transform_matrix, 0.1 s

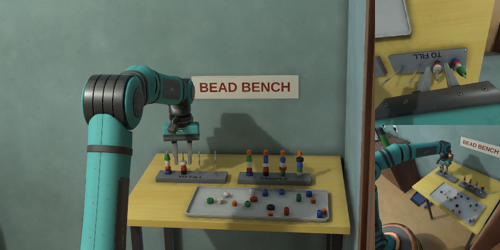R 777 -283 63, 0 0 -100, 18 98 0, 32. Camera -1025 -99 757, 95 -11 -30, -13 -99 -5
matrix: -0.983 0.182 -0.004 0.777 0.182 0.983 0.003 -0.283 0.005 0.002 -1.000 0.063; gripper: 0.032

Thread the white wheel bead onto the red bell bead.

matrix: -0.983 0.182 -0.004 0.777 0.182 0.983 0.004 -0.283 0.004 0.003 -1.000 0.064
